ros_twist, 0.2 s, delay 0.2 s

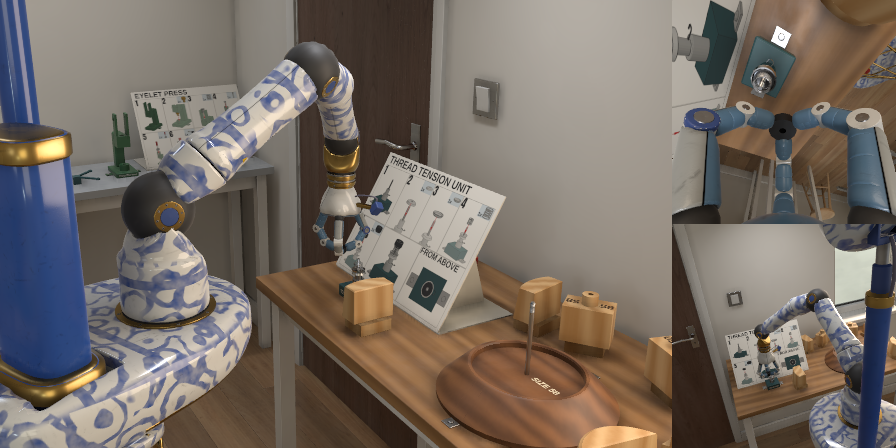R 574 31 108, -1 1 -100, -88 47 1, 21, tips 0 -19 132, 16 9 132, -16 9 132. Base. Camera -722 -927 719, 76 57 -32, 60 -80 0

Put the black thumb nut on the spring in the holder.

twist: {linear: {x: 0.040, y: -0.051, z: -0.024}, angular: {x: 0.03, y: -0.01, z: 1.17}}
gripper: {position: 0.007}
thumb: {thumb_x: 0.000, thumb_y: 0.000, thumb_z: 0.000}
index: {index_x: 0.000, index_y: 0.000, index_z: 0.000}
middle: {middle_x: 0.000, middle_y: 0.000, middle_z: 0.000}
cmd_vel: {linear: {x: 0.000, y: 0.000}, angular: {z: 0.00}}
